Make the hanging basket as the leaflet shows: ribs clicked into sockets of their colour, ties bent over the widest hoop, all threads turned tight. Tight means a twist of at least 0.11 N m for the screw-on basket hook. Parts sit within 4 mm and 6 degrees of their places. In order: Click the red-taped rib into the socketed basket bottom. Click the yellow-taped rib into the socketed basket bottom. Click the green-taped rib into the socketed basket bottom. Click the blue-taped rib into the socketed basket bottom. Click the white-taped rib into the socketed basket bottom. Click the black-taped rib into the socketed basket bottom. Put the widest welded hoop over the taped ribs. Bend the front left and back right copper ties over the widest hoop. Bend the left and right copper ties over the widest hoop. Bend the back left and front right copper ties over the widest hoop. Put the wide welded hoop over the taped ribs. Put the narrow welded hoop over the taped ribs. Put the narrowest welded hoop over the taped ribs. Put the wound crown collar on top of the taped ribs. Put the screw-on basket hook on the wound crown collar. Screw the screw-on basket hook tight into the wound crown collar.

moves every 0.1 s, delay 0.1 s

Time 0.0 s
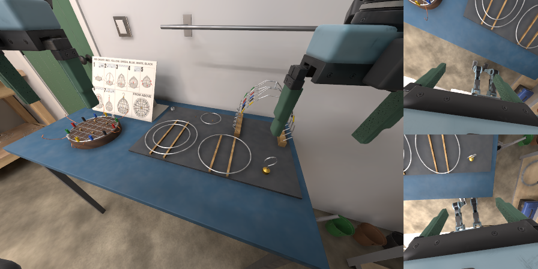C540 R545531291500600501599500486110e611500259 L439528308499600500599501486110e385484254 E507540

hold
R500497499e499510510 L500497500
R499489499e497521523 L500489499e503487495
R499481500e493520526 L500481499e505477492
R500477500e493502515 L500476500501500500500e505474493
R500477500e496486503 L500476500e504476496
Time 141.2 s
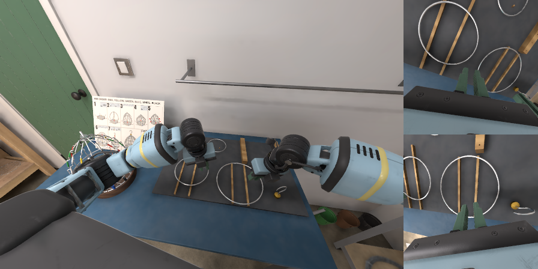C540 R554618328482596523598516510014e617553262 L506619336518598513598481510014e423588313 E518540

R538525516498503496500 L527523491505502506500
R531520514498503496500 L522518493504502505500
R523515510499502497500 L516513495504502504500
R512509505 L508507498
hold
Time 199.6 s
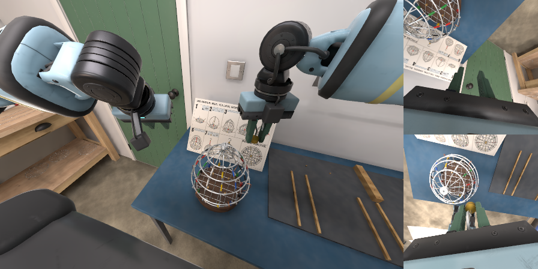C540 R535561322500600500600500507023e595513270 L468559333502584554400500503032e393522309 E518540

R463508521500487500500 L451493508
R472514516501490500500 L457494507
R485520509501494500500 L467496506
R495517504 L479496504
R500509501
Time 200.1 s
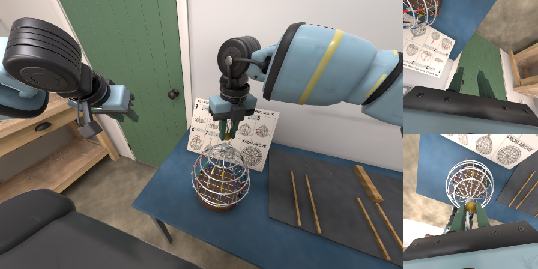C540 R521568331501600500597499524023e578518279 L446556337502584554400501503032e374531293 E518540

hold
hold
hold
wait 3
R499502499
R497504497
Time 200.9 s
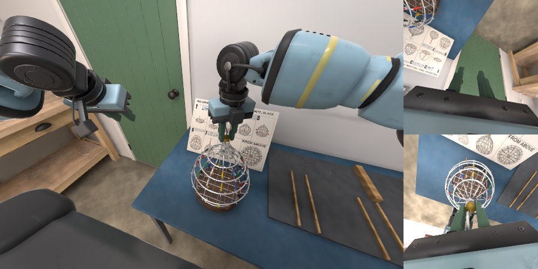C540 R521569331500600500597500524023e578519280 L445556337501584554400500502032e372532292 E518540

R498506498
R499507499
R500507500
R500507500
R500505500
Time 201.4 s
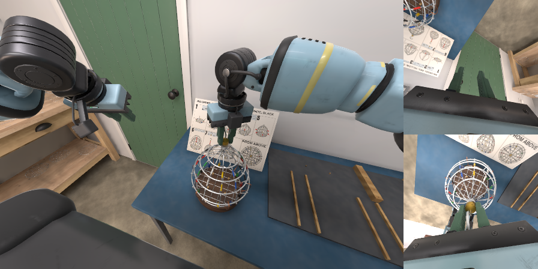C540 R520572330500600500597500524023e578520280 L445556337501584554400500502032e372532292 E518540

hold
hold
R500502501500522501500
R499502501500544500500
R499502501500554500500e496490498
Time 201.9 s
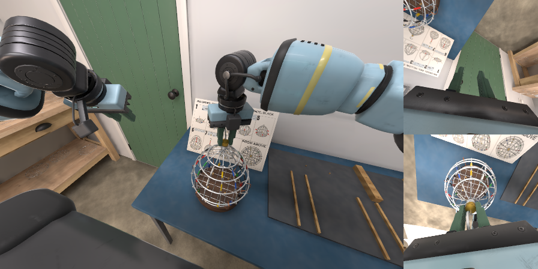C540 R520573330500600500600500503023e578520280 L445556337501584554400500502032e372532292 E518540

R499502501500555500500
R500502501500555500500
R500502501500554500500
R500502501500554500500
R500502501500555500500e495490498
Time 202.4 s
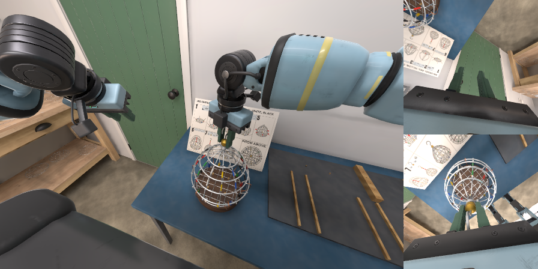C540 R520572330500600500557500418023e577516279 L445555337501584554400500502032e372532292 E518540

R500502501500555500500
R500502501500555500500
R500502501500555500500e494489496
R500502501500555500500
R501502501499554500500
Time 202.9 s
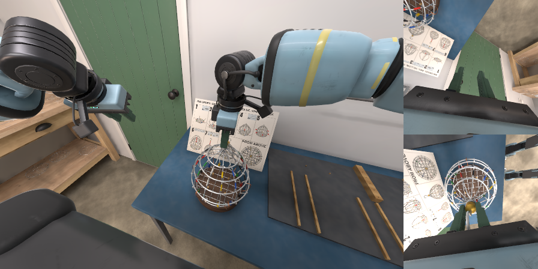C540 R520572331500600500461500408023e574510277 L445556337501584554400500502032e372531292 E518540

R501502501499555500500e492489496
R501502501500555500500
R501502501500554499500
R501502501499554499500
R501502501500555500500e488487494
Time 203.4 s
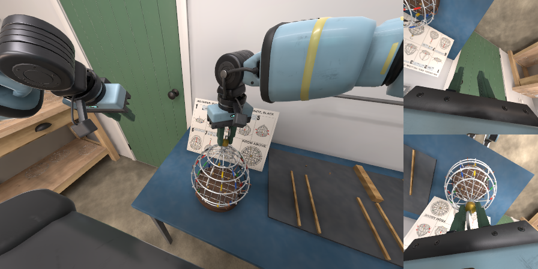C540 R520572331500600500401500483023e571504275 L445555337501584554400500502032e372532292 E518540

R501502501500555500500
R501502501500554499500
R501502501500554499500 L500500501
R501502501500554500500
R501502501500553499500
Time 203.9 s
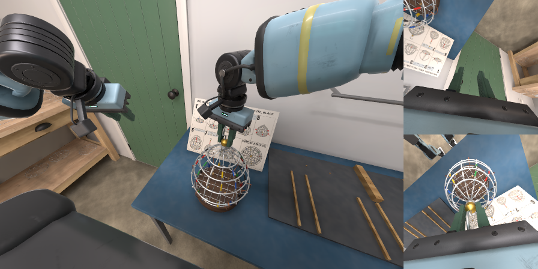C540 R520572331500600500433500574023e565498271 L445555337501584554400500502032e372532292 E518540

R501502501500552499500e491494496
R501502501500552500500e497498499
R501501501500552500500
R501501500500552500500
R501501500500551500500e490494496
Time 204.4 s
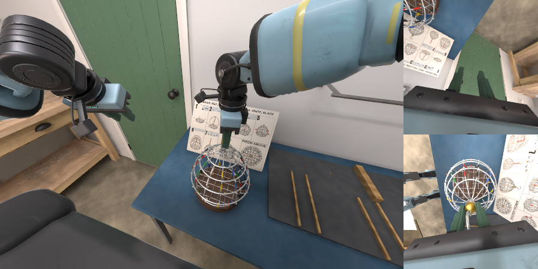C540 R520573330500600500522500597023e560495269 L445555337501584554400500502032e372532292 E518540

R501501501500537500500
R501501501500516500500
hold
hold
R501502501500500500531
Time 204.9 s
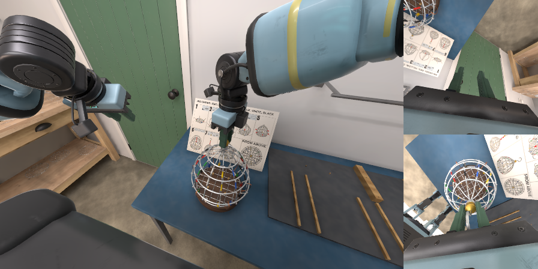C540 R520573330500600500561500580023e557493268 L445555337501584554400500502032e372532292 E518540

hold
hold
hold
R499499499500493500500e507504504
R499500499499474500500e523515511
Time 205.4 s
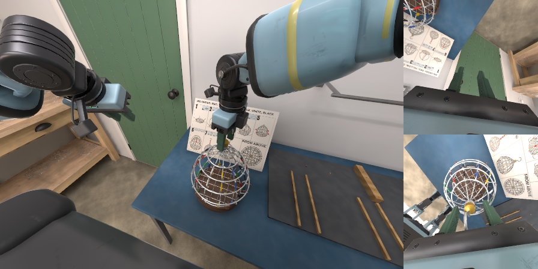C540 R520573330500600500560500580054e557493268 L445555337501584554400500502032e372532292 E518540

R500501500500456500500
R501501501500448500500
R500499500500447500500
R499500500500448500500
R499500500500447500500
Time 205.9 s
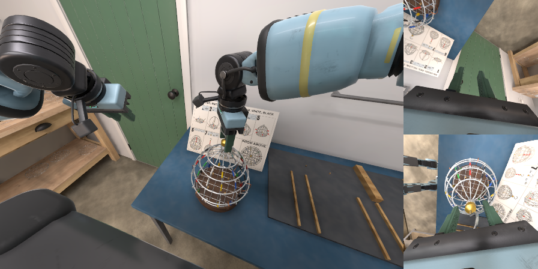C540 R520573330500600500481500598054e567500272 L445555337501584554400500502032e372532292 E518540

R500500500500447500500
R500500500500448500500
R500500500500448501500
R499500500500447501500
R500501500500447500500
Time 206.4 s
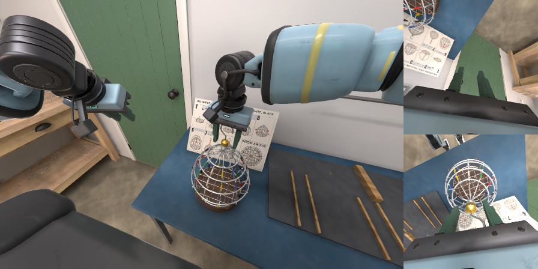C540 R520573330500600500408500540054e573507275 L445555337501584554400500502032e372532292 E518540

R500500500501447500500
R500500500500447500500
R500500500500447500500
R499500500500447500500e503508503
R499500500500447500500
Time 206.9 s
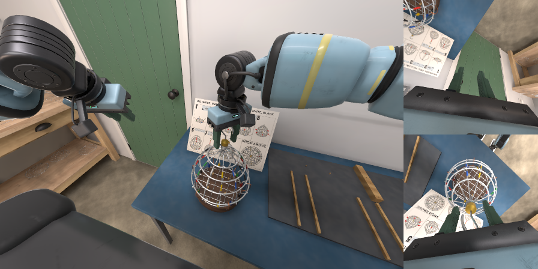C540 R520573330500600500416500446054e576513278 L445556337501584554400500502032e372532292 E518540

R499500500500447501500
R501501500500447501500
R501500500500447500500
R500500500500448500500e501506502
R499500500500448500500
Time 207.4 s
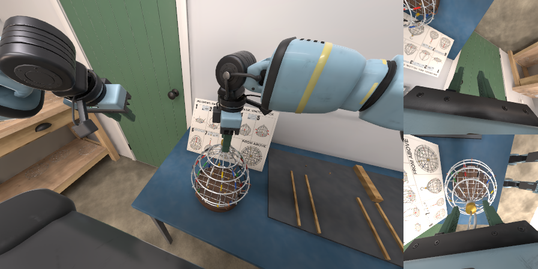C540 R520573330500600500508500400054e578519280 L445556337501584554400500502032e372532292 E518540

R499500500500447500500
R500500500500447500500e500503501
R500500500500447500500
R500500500500447500500
R499501500500447500500
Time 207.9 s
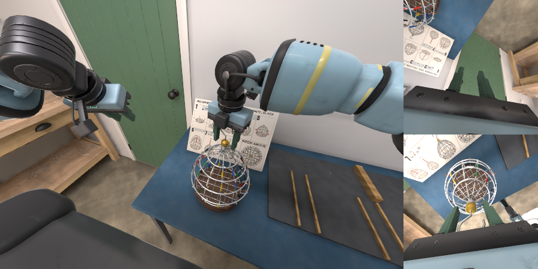C540 R520573331500600500582500443054e578521280 L445556338501584554400500502032e372532292 E518540

R499500500500447501500e501504501
R500500500500447500500
R500500500500447500500
R500500500500454500500
R500500500500473500500
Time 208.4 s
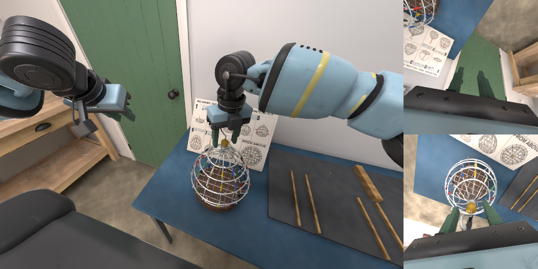C540 R520573330500600500594500535054e579524281 L445556337501584554400500502032e372532292 E518540

hold
hold
R500500500500501500460
R500500500500500500460
R500500500500500500460
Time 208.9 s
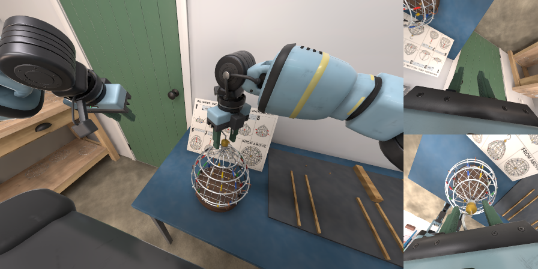C540 R520573330500600500587500549046e579525281 L445556337501584554400500502032e372532292 E518540

R500500500500500500462
hold
hold
R499500500500501500500
R499500500500516500500
R499500500500537500500
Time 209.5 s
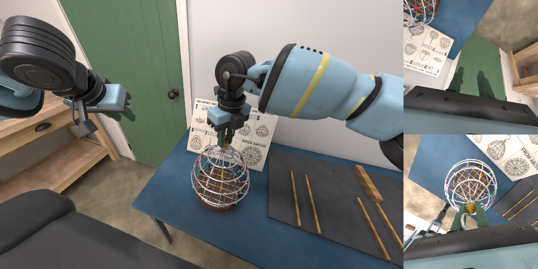C540 R520573331500600500587500549022e579525281 L445556337501584554400500502032e372532292 E518540

R500500500500549500500
R500500500500552500500e499491498
R499500500500553500500
R499500500500553500500
R499500500500553500500
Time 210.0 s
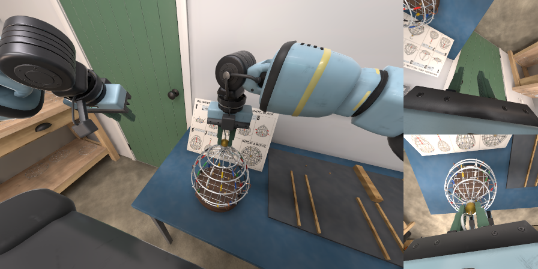C540 R520573331500600500595500468022e579522281 L445556338501584554400500502032e372532292 E518540

R499500500500553500500
R499500500499552500500e498491497
R499500500499553500500
R499500500500553500500
R500500500500553500500
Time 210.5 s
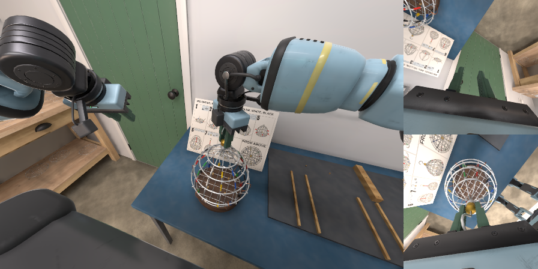C540 R520573331500600500526500403022e577518279 L445556337501584554400500502032e372532292 E518540

R500500500499553500500e496489497
R499500500499553500500
R499500500499553500500
R500500500500553500500
R500500500500553500500
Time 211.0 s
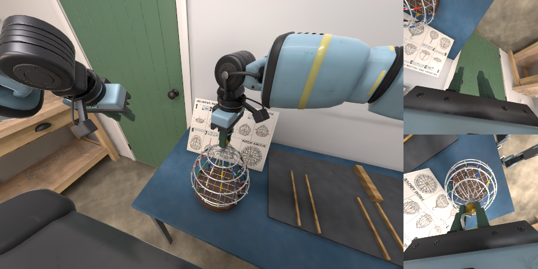C540 R520573330500600500434500425022e576513278 L445555337501584554400500502032e372532292 E518540

R500500500499553500500
R500500501499553500500e493488495
R500500501500553500500
R500500501500553500500
R500500501500553500500
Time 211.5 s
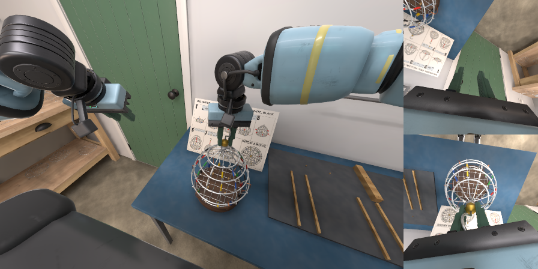C540 R520573330500600500401500512022e573507276 L445555337501584554400500502032e372532292 E518540

R500500501500553500500
R500500501500553500500
R501500501500552500500e488487494
R501500501500553500500
R501500500500553500500
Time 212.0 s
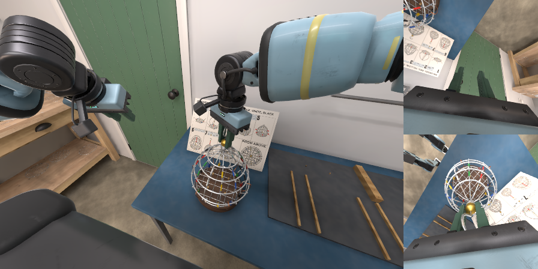C540 R520573330500600500455500589022e568501273 L445555337501584554400500502032e372532292 E518540

R501500500500553500500
R501500500499553500500
R501500500499552500500
R501500500500537500500
R501500500500516500500
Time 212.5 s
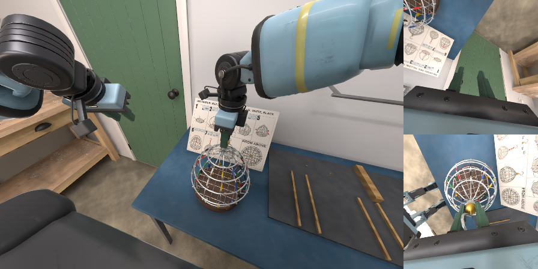C540 R520573330500600500549500587022e561495270 L445555337501584554400500502032e372532292 E518540

hold
hold
R500500500500500500532
hold
hold
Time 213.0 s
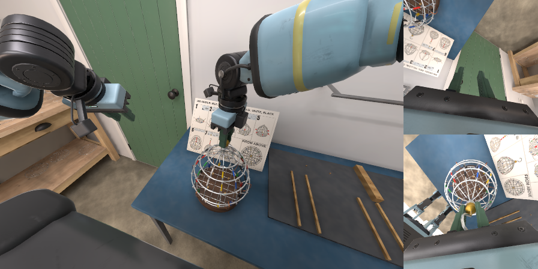C540 R520573330500600500561500580023e560495269 L445555337501584554400500502032e372532292 E518540

hold
R500500500
hold
R500500500500494500500
R500500500499474500500e512509506
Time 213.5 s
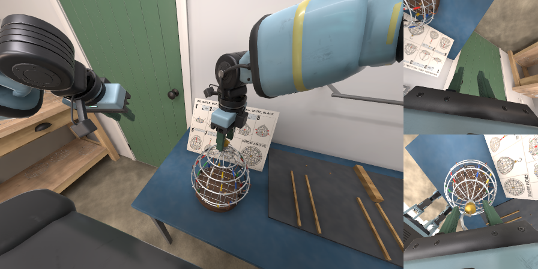C540 R520573330500600500560500580054e561495269 L445555337501584554400500502032e372532292 E518540

R500500500500456500500
R500500500500448500500
R500500500500447500500
R499500500500447500500
R500500500500447500500
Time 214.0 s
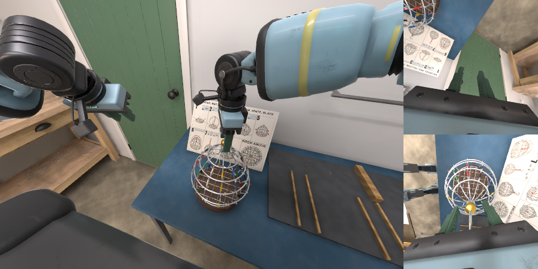C540 R520573330500600500491500600054e567500273 L445556337501584554400500502032e372532292 E518540

R500501500500447500500
R500501500500447500500
R500500500500447500500
R500500500500447501500
R500500500500447501500
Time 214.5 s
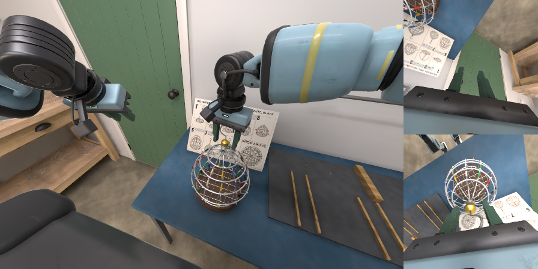C540 R520573330500600500412501548054e572507276 L445555337501584554400500502032e372532292 E518540

R500500500500447500500
R499500500501448500500e504508503
R499501500500447500500
R500500500500447500500
R500501499500447500500
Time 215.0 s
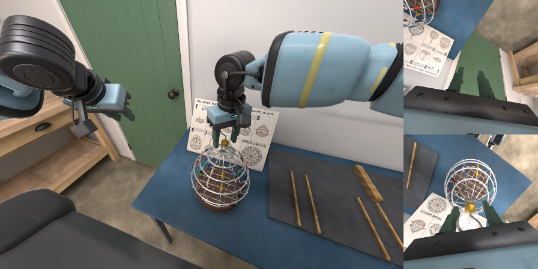C540 R520573330500600500411500454054e576513278 L445555337501584554400500502032e372532292 E518540

R500500500500447501500
R500500500500447501500e504508502
R500500500500447500500
R500500499500453500500
R500500500500473500500
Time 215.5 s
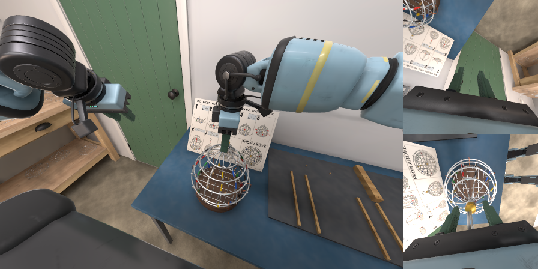C540 R520573330500600500489500401054e578518279 L445556337501584554400500502032e372532292 E518540

hold
hold
R500500500500500500460
R500500500500500500460
R500500500500500500460
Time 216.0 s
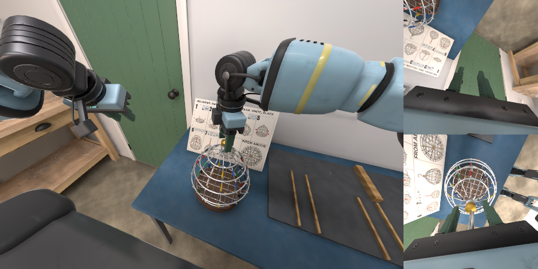C540 R520573330500600500514500401053e578519280 L445556337501584554400500502032e372532292 E518540

R500500500500500500462
hold
hold
R500500500500501500500
R500500500500516500500
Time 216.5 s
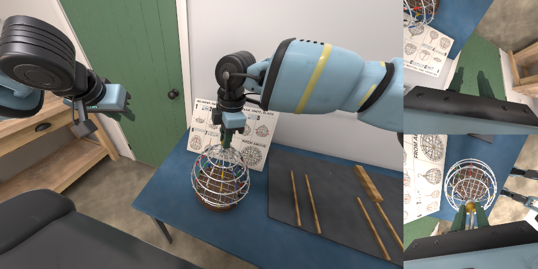C540 R520573330500600500514500401022e578519280 L445556337501584554400500502032e372532292 E518540

R500500500500537500500
R500500500500549500500e497489497
R500500500500552500500
R500500500500553500500
R500500500500553500500
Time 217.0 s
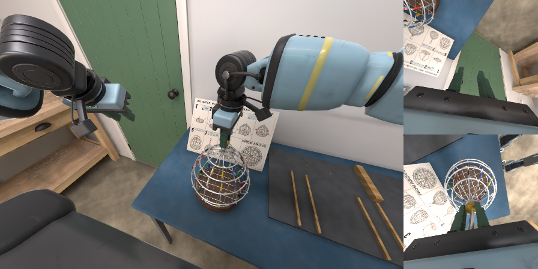C540 R520573330500600500443500418022e577515279 L445555337501584554400500502032e372532292 E518540

R500500500499553500500
R500500499499553500500
R500500499499553500500e493487496
R500500499499553500500
R500500499499553500500
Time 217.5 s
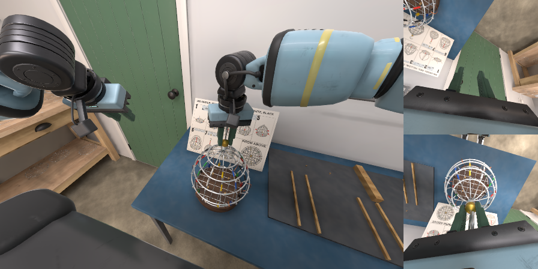C540 R520573330500600500400500502022e575510277 L445555337501584554400500502032e372532292 E518540

R499500500499553499500
R499500500499553499500
R500500500500553499500
R500500500500553500500
R500500500500553500500e488487495
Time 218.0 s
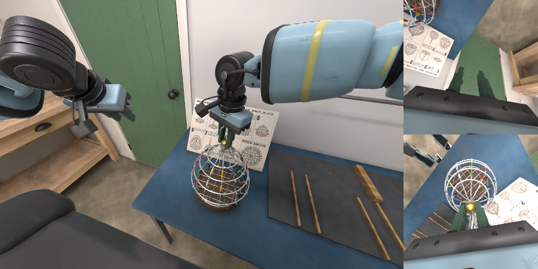C540 R520573330500600500446500584022e571505275 L445556337501584554400500502032e372532292 E518540

R500500500499553499500
R500500500499553499500
R500500500499553500500
R500500501500552500500
R500500501500537500500
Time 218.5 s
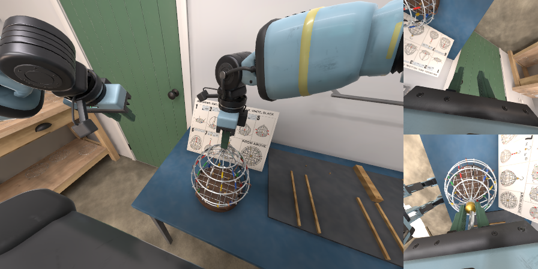C540 R520573330500600500540500592022e566499272 L445556337501584554400500502032e372532292 E518540

R500500501500517500500
hold
hold
R500500501500499500532
hold
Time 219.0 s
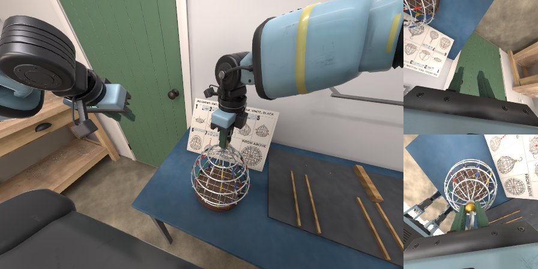C540 R520573330500600500561500579022e563497271 L445556337501584554400500502032e372532292 E518540

hold
hold
hold
R500500499500485500500
R500500499500463500500
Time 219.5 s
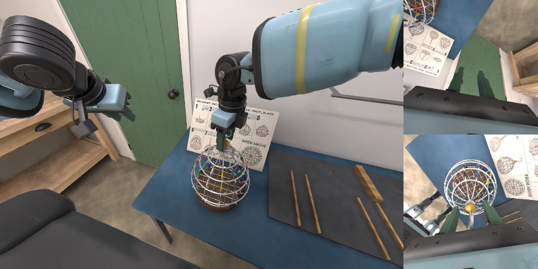C540 R520573330500600500559500581054e563497271 L445556337501584554400500502032e372532292 E518540

R500501500500450500500
R500500501500448500500
R500500500500448500500
R500500500500447500500e508509504
R500500500500446500500
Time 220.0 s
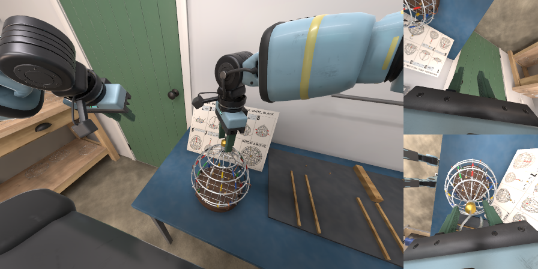C540 R520573330500600500472500596054e569502274 L445556337501584554400500502032e372532292 E518540

R500500500500447500500
R500500500501447500500
R500501500501447500500
R500500500500447500500
R500500500500447500500
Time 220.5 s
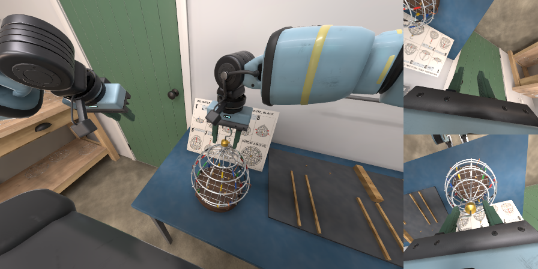C540 R520573330500600500404500529054e573508276 L445555337501584554400500502032e372532292 E518540

R500500500500447500500
R499500500500447500500e503508503
R499500500500448500500
R500501500500447500500
R500501500500447500500
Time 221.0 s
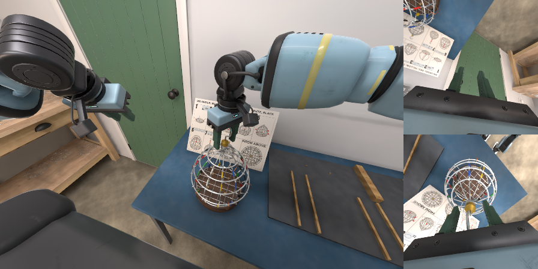C540 R520573330501600500422501437054e576513278 L445555337501584554400500502032e372532292 E518540

R500500500500447500500
R500500500500447500500
R500500500500447500500e502507502
R500500500500447500500
R500500500500447500500
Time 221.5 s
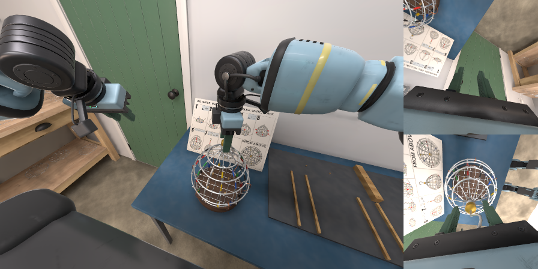C540 R520573330500600501509501400054e578519280 L445556338501584554400500502032e372532292 E518540

R500501500499447500500
R499500500500447500500
R499500500500447500500
R500500500500447500500e501505501
R500500500500447500500
